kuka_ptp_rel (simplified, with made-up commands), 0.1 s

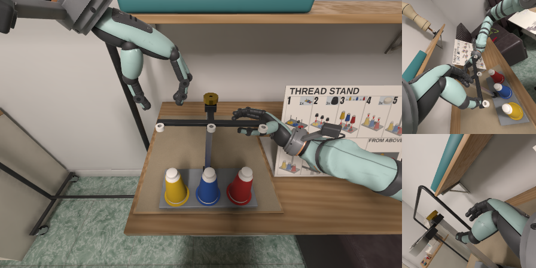R joints 49 76 -40 127 129 3 39, 490 -92 1031, -7 100 5, 100 7 0, 40, tips 13 13 104, 18 66 105, 3 66 105. L joints 107 62 -42 112 140 -98 43, 415 59 1141, 0 -1 -100, -35 94 0, 36, tips 13 -15 105, 20 -63 105, 5 -63 105. Torso joints 160. Base. Head 0 31. Camera 206 0 1275, 71 0 -71, 0 -100 0

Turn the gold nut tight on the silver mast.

R: PTP_REL {A1 -3.67, A2 -1.51, A3 4.90, A4 -1.08, A5 1.16, A6 -4.28, A7 0.17}
R: GRIP(40.9)
L: PTP_REL {A1 -0.05, A2 0.08, A3 0.05, A4 0.05, A5 0.03, A6 0.02, A7 -0.03}
L: GRIP(36.3)
